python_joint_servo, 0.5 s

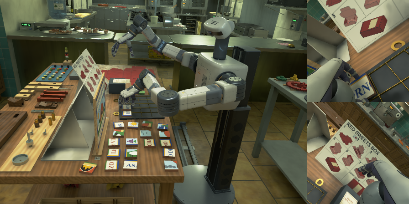R joints 98 62 -59 104 -102 97 -142, 534 -324 283, 0 0 -100, 100 0 0, 96, tips 15 -12 123, 21 106 124, 4 106 125, -13 107 122, -28 104 102. L joints 83 8 -88 98 44 -87 84, 544 -92 35, 5 -1 -100, -99 10 -5, 33, tips 15 -14 125, 14 -77 125, 6 -45 63, -10 -43 56, -22 -42 51. Torso joints 606. Base. Camera 718 1161 667, -24 -87 -43, -97 23 6
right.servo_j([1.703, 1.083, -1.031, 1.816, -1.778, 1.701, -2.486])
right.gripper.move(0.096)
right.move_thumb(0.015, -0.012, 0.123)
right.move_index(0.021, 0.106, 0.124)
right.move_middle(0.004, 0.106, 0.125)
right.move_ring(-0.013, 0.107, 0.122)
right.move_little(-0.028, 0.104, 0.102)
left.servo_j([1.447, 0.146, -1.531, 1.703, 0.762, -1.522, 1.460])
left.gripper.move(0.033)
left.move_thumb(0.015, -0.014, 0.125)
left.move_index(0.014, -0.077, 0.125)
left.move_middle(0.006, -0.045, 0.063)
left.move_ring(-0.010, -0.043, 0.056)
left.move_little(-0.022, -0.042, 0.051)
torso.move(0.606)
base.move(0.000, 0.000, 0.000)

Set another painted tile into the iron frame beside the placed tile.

right.servo_j([1.706, 1.081, -1.030, 1.814, -1.778, 1.704, -2.487])
left.servo_j([1.436, 0.149, -1.550, 1.702, 0.747, -1.504, 1.472])
left.gripper.move(0.018)
left.move_thumb(0.016, -0.027, 0.123)
left.move_index(0.016, -0.064, 0.123)
left.move_little(-0.021, -0.041, 0.051)
torso.move(0.605)
